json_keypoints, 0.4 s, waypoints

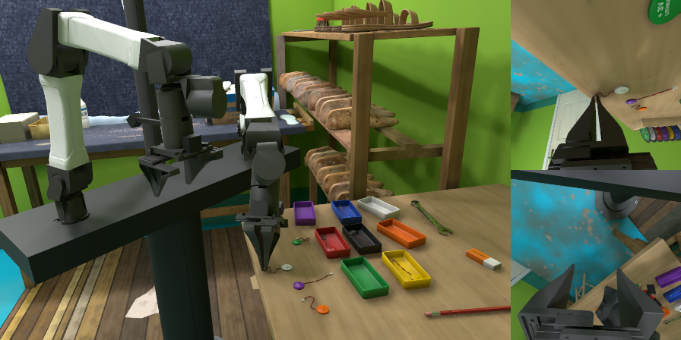R 312 -186 163, 1 1 -100, -1 100 1, 75. L 490 -117 14, 30 -47 -83, 85 53 0, 3. Camera 946 -594 449, -66 67 -34, 73 68 -5
{"right": {"points": [310.4, -187.0, 283.5, 312.6, -233.8, 163.2, 311.2, -138.8, 163.7]}, "left": {"points": [455.0, -60.0, 113.2, 500.3, -110.6, 13.6, 480.6, -122.9, 13.6]}}

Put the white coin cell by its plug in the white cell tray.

{"right": {"points": [310.5, -187.0, 283.3, 312.6, -233.8, 163.1, 311.3, -138.9, 163.6]}, "left": {"points": [444.9, -46.7, 181.2, 496.2, -87.3, 80.2, 482.9, -102.2, 81.3]}}
